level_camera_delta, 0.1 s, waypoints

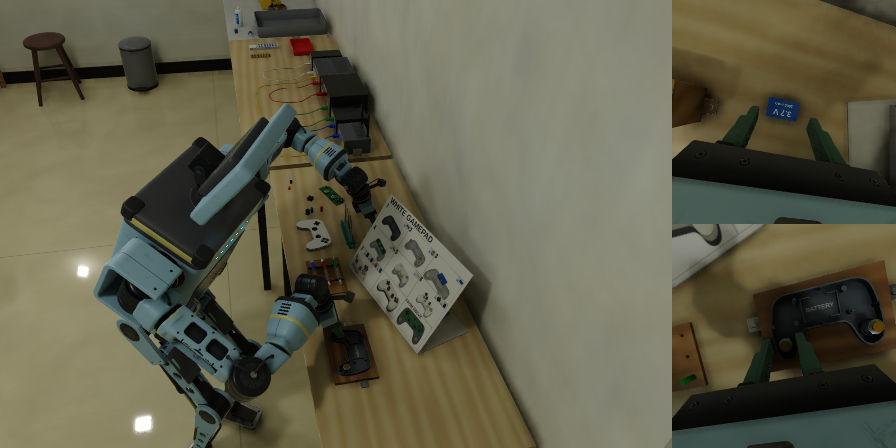R 35 1318 1091, 38 92 7, 19 0 -98, 33. L 166 1311 1591, 38 92 8, 21 -1 -98, 68. Base. Camera 1364, 1 64 77, 100 -2 0

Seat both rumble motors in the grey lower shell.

R500493500500500499500 L499501500 B500500500
